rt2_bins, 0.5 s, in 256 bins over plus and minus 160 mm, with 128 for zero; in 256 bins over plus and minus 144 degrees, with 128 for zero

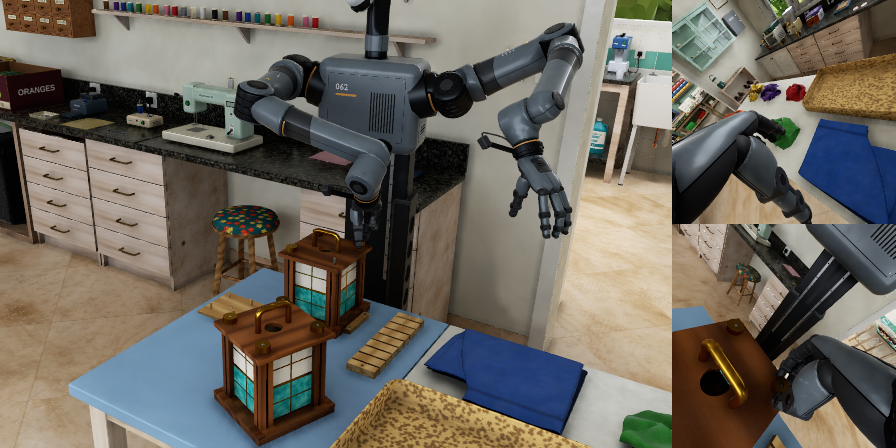R 384 78 201, 2 0 -100, -99 -16 -2, 19, tips 16 29 123, 25 66 125, 6 63 124, -13 41 57. L 452 475 339, -1 0 -100, -71 -70 1, 96, tips 17 13 122, 29 -106 123, 6 -107 125, -18 -107 121. Base. Camera 1789 486 824, -88 -30 -37, -33 94 3

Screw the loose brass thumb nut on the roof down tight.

0 128 128 128 128 128 76 245 129 129 128 128 128 128 128 128 128 128 129 127 128 128 128 128 128 128 0 128 128 128 128 128 128 128 128 128 128 128 128 128 128 128
